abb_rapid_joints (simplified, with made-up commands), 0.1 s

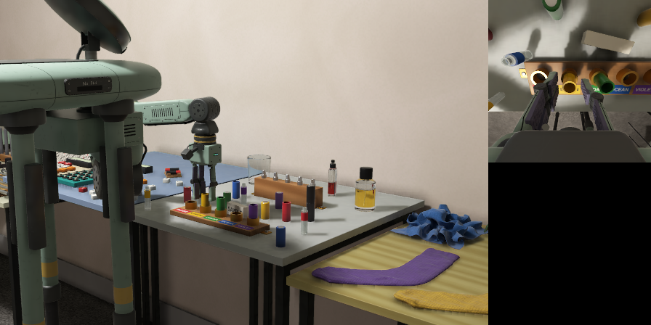R joints -61 104 65 138 62 96 104, 508 -58 72, 0 0 -100, -9 -100 0, 41. Torso joints 618. Base. Camera -848 -1199 512, 79 58 -19, 60 -80 0
MoveAbsJ [-61.4,103.5,64.7,137.7,62.3,96.1,104.4], v10, fine, tool0;
g_MoveTo 40.7;
Set_torso [618.4];
Set_base [0.0,0.0,0.0];

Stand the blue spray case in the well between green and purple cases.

MoveAbsJ [-61.0,104.6,62.4,134.3,60.2,98.3,106.2], v150, fine, tool0;
Set_base [-0.2,0.1,0.0];
